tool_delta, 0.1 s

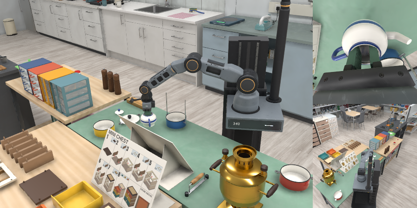R -107 974 1779, 0 100 0, 5 0 100, 20. Base. Camera 1816, -3 45 89, 100 6 0

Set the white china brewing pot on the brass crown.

R498496495500500497502 B500500500
